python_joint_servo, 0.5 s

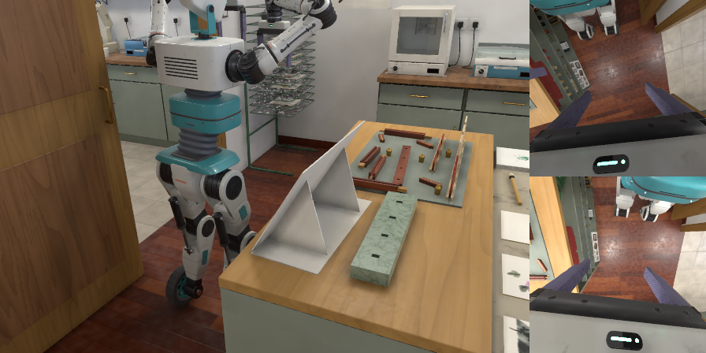R joints 132 38 -96 110 -52 97 -107, 347 -137 328, 0 0 -100, 0 100 0, 128. L joints 151 25 -123 84 -38 97 -134, 415 151 408, 0 0 -100, 0 100 0, 128. Torso joints 392. Base. Camera -1191 -1195 663, 73 54 -42, 58 -81 -3
right.servo_j([2.301, 0.658, -1.680, 1.913, -0.913, 1.697, -1.875])
right.gripper.move(0.128)
left.servo_j([2.628, 0.432, -2.138, 1.463, -0.662, 1.699, -2.334])
left.gripper.move(0.128)
torso.move(0.392)
base.move(0.000, 0.000, 0.000)

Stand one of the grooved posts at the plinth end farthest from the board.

right.servo_j([2.300, 0.660, -1.680, 1.914, -0.914, 1.698, -1.876])
left.servo_j([2.625, 0.428, -2.137, 1.459, -0.662, 1.698, -2.333])
base.move(0.006, 0.000, -0.096)
